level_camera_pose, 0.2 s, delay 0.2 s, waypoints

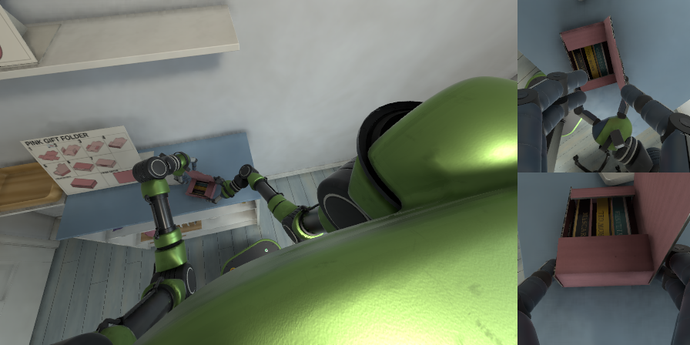R -242 871 349, -83 53 16, 17 -3 98, 86, tips 0 -51 145, 12 52 147, -12 52 147. L -298 703 362, -1 98 18, 51 -14 85, 34, tips 0 26 145, 12 -24 147, -12 -25 147. Base. Camera 893, 0 89 46, 100 0 0
R439718337417553516517497598086t500500500i500500500m500500500 L426676341499598518551486585034t500500500i500500500m500500500 B500500500

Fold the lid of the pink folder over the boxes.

R439718337417553516517498598071t500519500i500487500m500481499 L428678348502599511523489597033m500501500
